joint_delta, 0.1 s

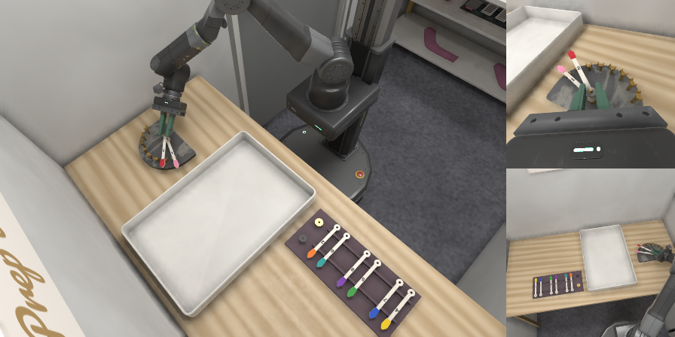R joints 40 54 71 70 55 69, 633 -285 894, 73 39 -56, 46 -89 0, 18. Torso joints 441. Base. Camera 834 492 1864, -29 -39 -87, -73 68 -7

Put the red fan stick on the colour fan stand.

R500506500504498493483 B500500500
